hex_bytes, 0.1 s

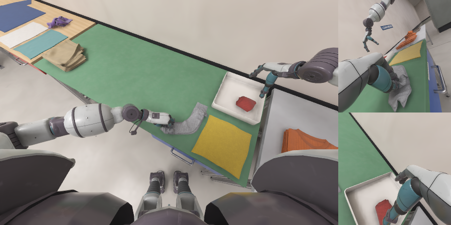R 482 488 423, 0 100 0, -1 0 100, 119, tips 21 -14 152, 30 128 154, 6 130 155. L 2 672 251, 41 91 1, -91 41 -4, 0, tips 22 -46 154, 30 -64 155, 7 -60 154. Base. Head 0 63. Camera 1513, 0 89 45, 100 0 0

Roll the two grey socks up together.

8008008008008008000008008008008008008008008008007F082B7ED7D980A824FFF800800800800800800800800800800800800800800
